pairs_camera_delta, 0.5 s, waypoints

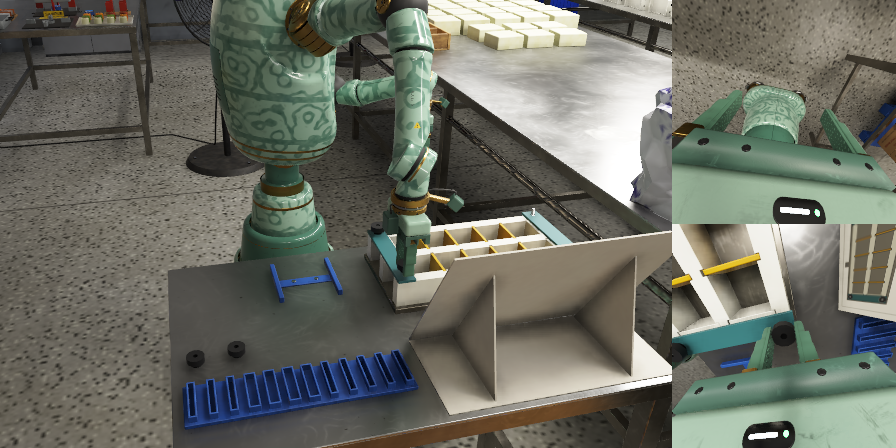R 132 78 1227, -1 88 47, 23 46 -86, 29. L 242 -223 1924, -1 88 47, 24 46 -85, 110. Base. Camera 1545, 1 -88 -47

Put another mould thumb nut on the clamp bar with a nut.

R: position x=+0 y=+6 z=+3 rotation rx=-0.1 ry=-0.4 rz=-0.3 grip=-28 | L: position x=+0 y=+0 z=+0 rotation rx=+0.0 ry=+0.1 rz=+0.0 | base forward=+0 left=+0 turn_left=+0.0
